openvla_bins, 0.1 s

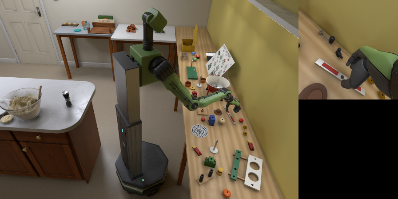R 660 85 1588, 0 77 63, 99 -8 9, 46, tips 15 16 124, 21 77 125, 4 77 125, -12 78 122. Base. Camera 1116, 2 -78 -63

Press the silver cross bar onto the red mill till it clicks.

128 128 129 128 128 128 121 128 128 128 128 128 128 128 128 128 128 128 128 128 128 128
